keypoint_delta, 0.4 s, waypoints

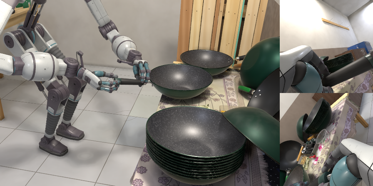R -115 670 1425, 93 19 32, 26 32 -91, 28, tips 23 26 153, 30 73 154, 6 76 155. L 22 696 1481, 10 61 -78, -39 75 54, 23, tips 21 -36 153, 30 -79 154, 6 -80 154. Base. Camera 1347, 1 46 89, 100 -2 0

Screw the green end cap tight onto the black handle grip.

R501500501493493522505507482t499492499i499521499m500514499 L500499500505489491494512507t504479493i500513496m500505498 B500500500
